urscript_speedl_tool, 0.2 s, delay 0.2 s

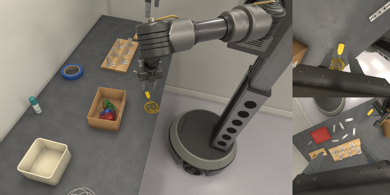R 59 458 948, 0 100 0, -37 0 -93, 110. L 58 733 697, 0 100 0, 97 0 25, 43. Camera 790, 5 76 65, 100 -6 0

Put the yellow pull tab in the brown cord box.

speedl(in_tool([0.000, 0.000, 0.000, 0.00, 0.00, 0.00]), a=5) # right
rq_move(0) # right
speedl(in_tool([-0.003, 0.000, 0.027, 0.00, 0.00, 0.00]), a=5) # left
rq_move(154) # left
